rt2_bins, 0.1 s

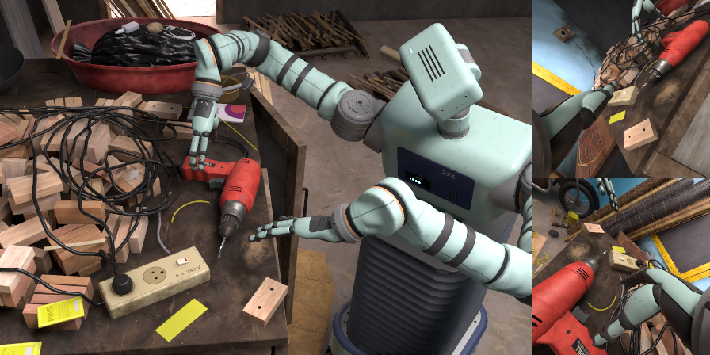R 516 -375 124, 0 -2 -100, 91 42 -1, 81, tips 13 -11 103, 18 89 104, 4 90 106. L 618 -54 113, 9 -17 -98, -46 87 -19, 25, tips 47 -87 63, 23 -120 81, 4 -129 86. Camera 1201 320 861, -61 -47 -64, -63 78 2

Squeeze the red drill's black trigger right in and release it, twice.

0 119 125 123 127 129 131 0 128 128 128 128 128 128 128 128 128 128 128 128 128 128 128 178 128 128 128 128 128 128 128 128 128
